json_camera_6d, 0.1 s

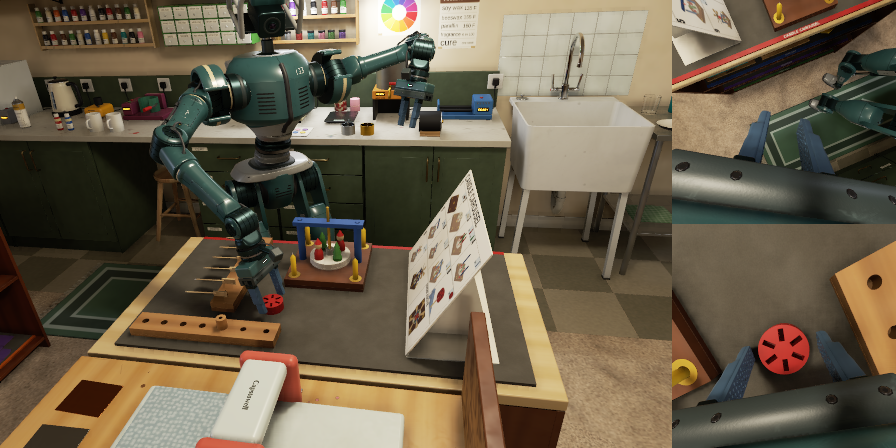R -160 185 1163, 28 90 34, -42 44 -79, 72. L 214 -305 1425, -18 95 25, -71 -30 64, 32. Base. Camera 734, -5 -88 -47
{"right": {"position": [-0.160, 0.185, 1.163], "rotation": [0.862, -0.077, -0.501, -0.423, 0.435, -0.795], "gripper": 0.072}, "left": {"position": [0.214, -0.305, 1.425], "rotation": [-0.683, 0.059, -0.728, -0.708, -0.302, 0.639], "gripper": 0.032}, "base": [0.000, 0.000, 0.000]}

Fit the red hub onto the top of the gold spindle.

{"right": {"position": [-0.159, 0.193, 1.167], "rotation": [0.862, -0.079, -0.500, -0.422, 0.435, -0.796], "gripper": 0.072}, "left": {"position": [0.214, -0.305, 1.425], "rotation": [-0.683, 0.059, -0.728, -0.708, -0.302, 0.639], "gripper": 0.032}, "base": [0.000, 0.000, 0.000]}
